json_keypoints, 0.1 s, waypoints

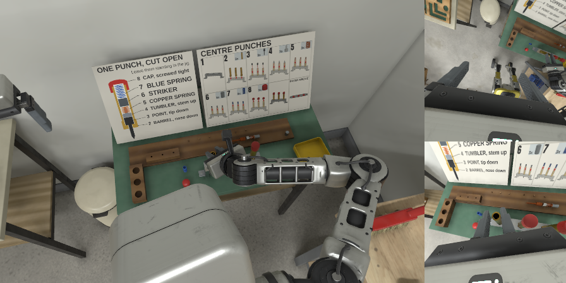R 491 -139 163, 68 17 -71, 24 -97 0, 23. L 472 254 540, 0 0 -100, 0 -100 0, 110. Base. Camera 102 -10 1024, 44 -14 -89, -31 -95 0
{"right": {"points": [408.6, -159.5, 247.7, 485.4, -118.1, 162.6, 495.8, -160.0, 162.6]}, "left": {"points": [472.3, 254.2, 659.9, 472.5, 189.2, 539.9, 472.3, 319.2, 539.9]}, "base": [0.0, 0.0, 0.000]}

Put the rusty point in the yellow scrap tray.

{"right": {"points": [395.9, -165.8, 267.7, 472.4, -123.0, 182.6, 483.6, -167.9, 182.6]}, "left": {"points": [472.9, 253.9, 660.1, 473.1, 188.9, 540.1, 472.9, 318.9, 540.1]}, "base": [0.1, 0.0, 0.000]}
